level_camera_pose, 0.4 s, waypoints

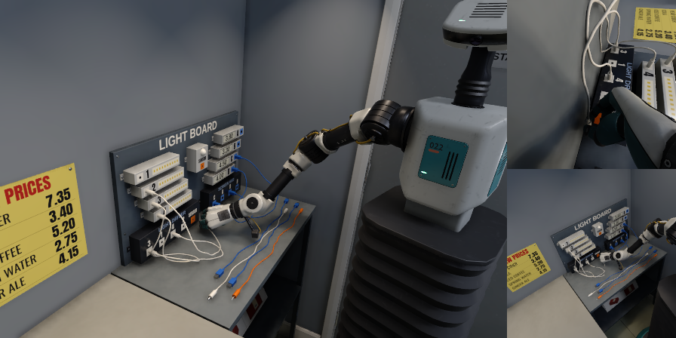R -144 681 1089, -59 56 59, -72 -4 -69, 0, tips 14 37 124, 16 58 126, 7 44 66, -10 40 58, -21 40 53. Base. Camera 701, 2 38 93, 100 -6 0
R464670522441556559428496431000t500500500i500500500m500500500r500500500l500500500 B500500500

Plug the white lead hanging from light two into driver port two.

R464667522441556558428497431000t502511496i502487495m500501497r500501499l500501498
